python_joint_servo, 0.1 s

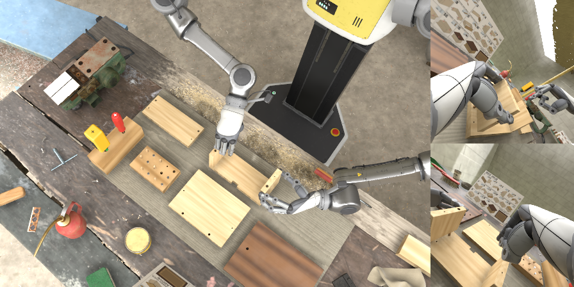R joints 58 46 -86 119 1 -65 97, 612 -33 981, 29 17 -94, 92 24 33, 0, tips 22 47 87, 19 51 134, 6 47 81, -11 44 71. L joints 25 50 -63 94 37 25 100, 602 128 938, -3 -100 -1, -100 3 0, 85, tips 10 0 134, 25 -102 138, 6 -100 136, -11 -100 131. Torso joints 811. Base. Camera 999 182 2055, -33 -23 -92, -61 79 2
right.servo_j([1.007, 0.797, -1.498, 2.084, 0.016, -1.139, 1.686])
right.gripper.move(0.000)
right.move_thumb(0.022, 0.047, 0.087)
right.move_index(0.019, 0.051, 0.134)
right.move_middle(0.006, 0.047, 0.081)
right.move_ring(-0.011, 0.044, 0.071)
left.servo_j([0.441, 0.873, -1.103, 1.634, 0.650, 0.439, 1.752])
left.gripper.move(0.085)
left.move_thumb(0.010, 0.000, 0.134)
left.move_index(0.025, -0.102, 0.138)
left.move_middle(0.006, -0.100, 0.136)
left.move_ring(-0.011, -0.100, 0.131)
torso.move(0.811)
base.move(0.000, 0.000, 0.000)

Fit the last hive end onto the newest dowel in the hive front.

right.move_thumb(0.023, 0.047, 0.087)
right.move_index(0.019, 0.052, 0.134)
left.servo_j([0.441, 0.870, -1.106, 1.627, 0.651, 0.451, 1.755])
left.gripper.move(0.070)
left.move_thumb(0.008, -0.047, 0.129)
left.move_index(0.024, -0.082, 0.140)
left.move_middle(0.006, -0.081, 0.133)
left.move_ring(-0.011, -0.092, 0.131)
